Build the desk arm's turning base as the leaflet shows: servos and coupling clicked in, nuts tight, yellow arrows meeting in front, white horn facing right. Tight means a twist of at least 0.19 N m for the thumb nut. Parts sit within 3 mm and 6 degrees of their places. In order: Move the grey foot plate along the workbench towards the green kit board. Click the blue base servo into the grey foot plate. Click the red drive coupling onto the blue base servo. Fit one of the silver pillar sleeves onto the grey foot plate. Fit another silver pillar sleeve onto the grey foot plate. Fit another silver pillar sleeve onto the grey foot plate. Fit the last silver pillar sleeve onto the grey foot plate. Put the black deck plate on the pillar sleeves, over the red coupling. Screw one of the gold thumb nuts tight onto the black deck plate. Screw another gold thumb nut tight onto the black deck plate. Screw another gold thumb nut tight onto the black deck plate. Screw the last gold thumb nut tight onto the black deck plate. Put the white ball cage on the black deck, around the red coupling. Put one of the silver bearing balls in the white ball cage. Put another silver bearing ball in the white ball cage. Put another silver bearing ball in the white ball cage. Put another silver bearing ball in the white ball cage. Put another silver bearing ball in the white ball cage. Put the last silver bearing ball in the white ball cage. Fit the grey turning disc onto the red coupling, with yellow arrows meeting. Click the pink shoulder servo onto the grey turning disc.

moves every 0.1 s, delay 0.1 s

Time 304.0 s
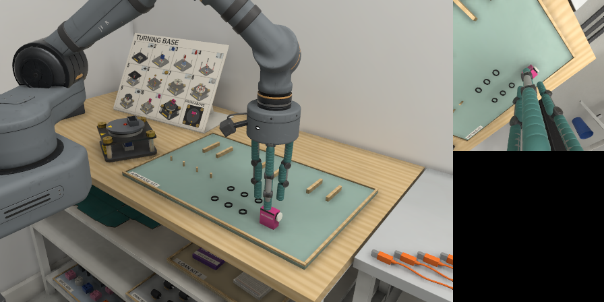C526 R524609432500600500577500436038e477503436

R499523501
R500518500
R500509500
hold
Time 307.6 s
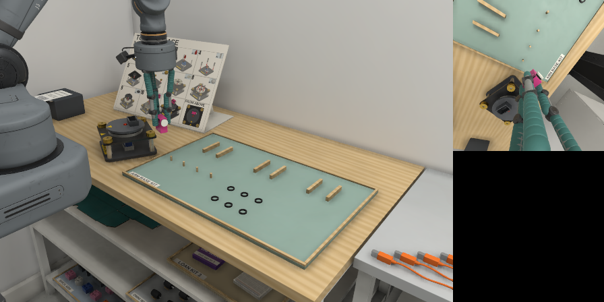C526 R453594507500600499549499413024e420489471

R464493539501505500500e480507515
R465494537501505501500e482510515
R468498532501505501500
R475503527501504500500
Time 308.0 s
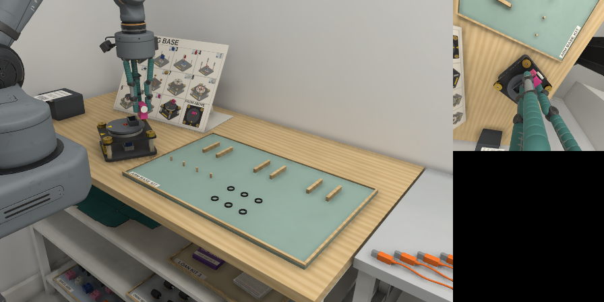C526 R437591523500600499542499409024e412493478

R485508518501503500500
R493509508
R498506502
R500503500
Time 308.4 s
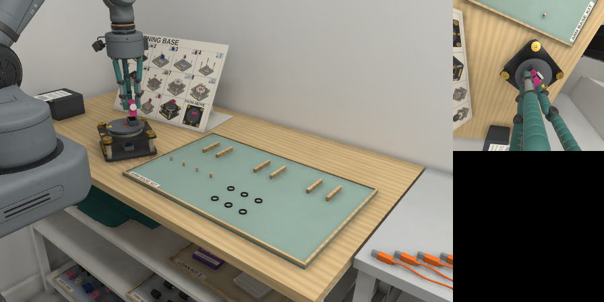C526 R431594530500600499539499408024e411496482

R500501500
hold
hold
hold
R500502500
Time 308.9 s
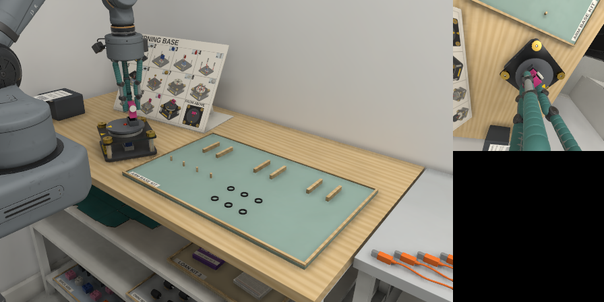C526 R431594530500600499539500408024e411496482

R500504500
R500505500
R500504500
R500504500
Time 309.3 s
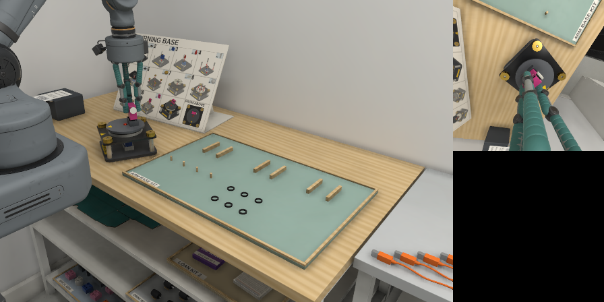C526 R431596530500600499539500408024e411497482

R500504500
R500505500
R500507500
R500507500
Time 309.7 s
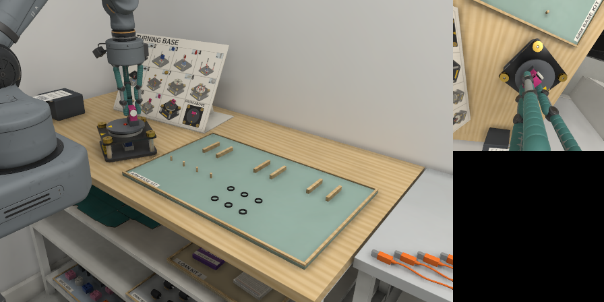C526 R431599530500600499539500408024e411498483

R499505500
hold
R500501500
hold
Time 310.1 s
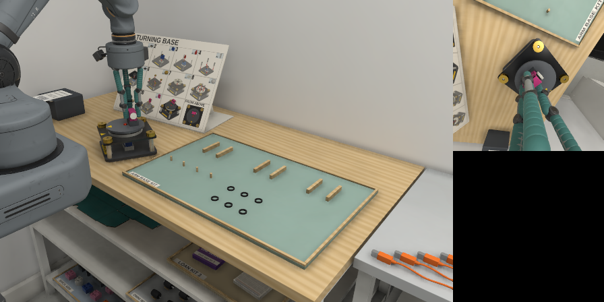C526 R431600530500600499539500408024e411498483

hold
R500500500
hold
hold
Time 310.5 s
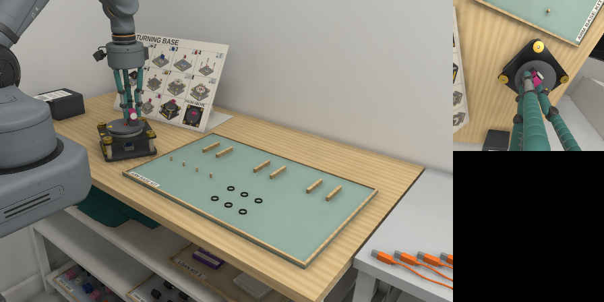C526 R431600530500600499539500408024e411498483

R500502500
R500504500
R500506500
R500508500
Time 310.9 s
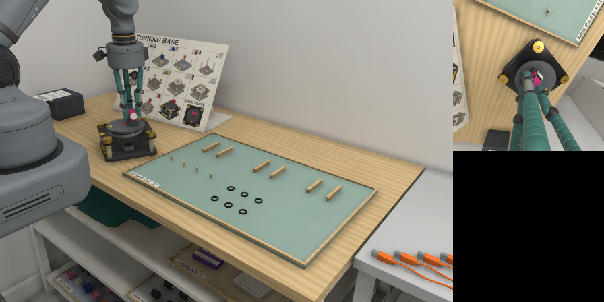C526 R431600530500600500539500408024e411498483

R500510500
R500511500
R500511499
hold
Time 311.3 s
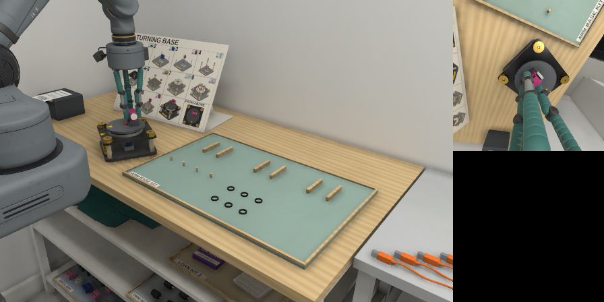C526 R431600530500600500539500408024e412499484

R500507500
R499502500
R500499500
R500496500
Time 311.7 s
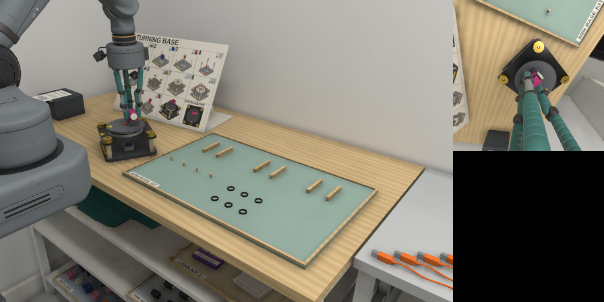C526 R431600530500600499539500408024e411498483

hold
hold
hold
R500501500
R500502500
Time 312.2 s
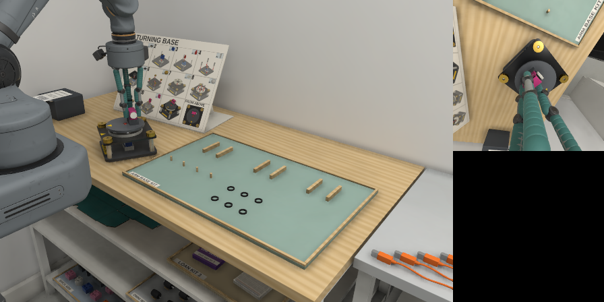C526 R431600530500600499539500408024e411498483

hold
R500501500500500500511
hold
hold
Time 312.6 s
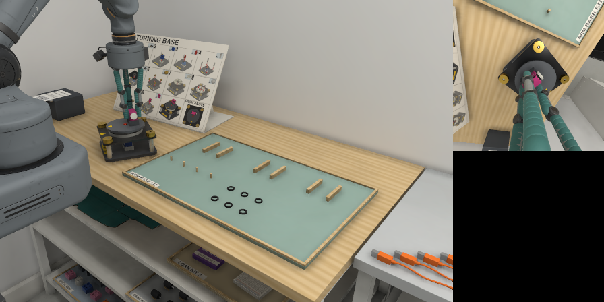C526 R431600530500600500539500408029e411498483

hold
R500499500
R500492500
R500482500
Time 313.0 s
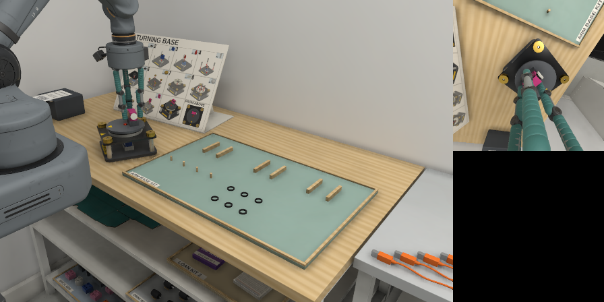C526 R431600530500600499539499408035e411498483

R500470500
R500463500
R500463500
R500469500
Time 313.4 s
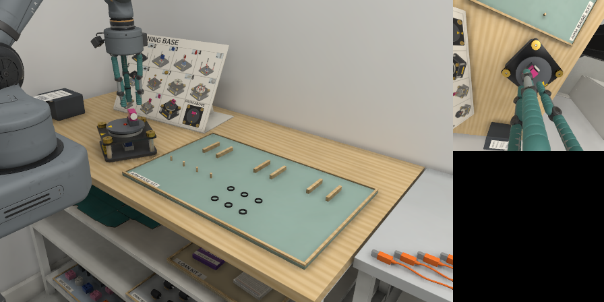C526 R431586530500600500539500408035e410492479

R500479500
R500487500
R500494500
hold
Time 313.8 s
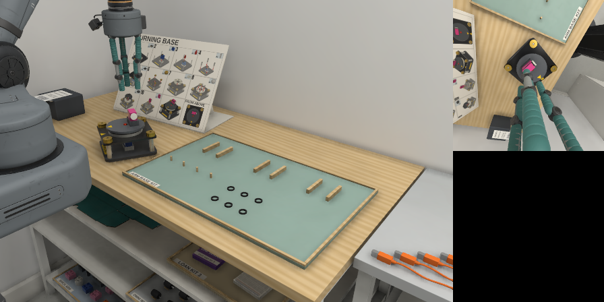C526 R431578530500600500539500408035e410489478

hold
hold
hold
hold
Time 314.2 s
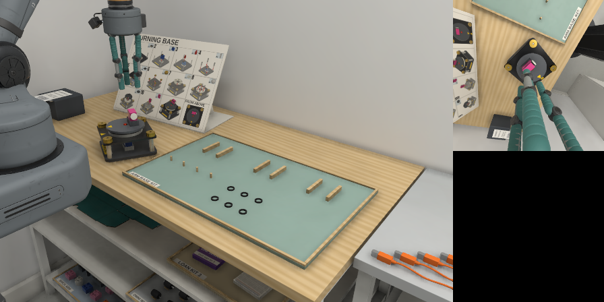C526 R431578530500600500539500408035e410490478

hold
hold
hold
hold
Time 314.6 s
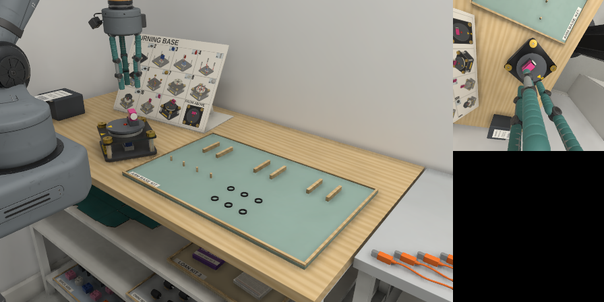C526 R431578530500600500539500408035e410490478

done
